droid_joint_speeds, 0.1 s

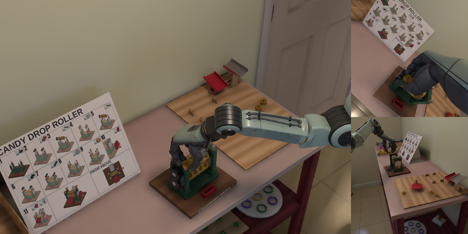R joints -50 25 83 -27 -83 44, 547 444 173, -1 -1 -100, 100 6 -1, 26, tips 20 34 148, 31 79 150, 8 79 149, -14 51 71. Torso joints 829. Base. Camera -197 1321 1358, 51 -56 -66, -74 -67 0

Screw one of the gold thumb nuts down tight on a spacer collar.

[0.29, -0.17, 0.26, 0.87, 0.43, -1.50, 0.77, 0.000, 0.000, 0.000, 0.000, 0.000, 0.000, 0.000, 0.000, 0.000, 0.000, -0.005, 0.023, 0.000, 0.000, 0.000, 0.00]
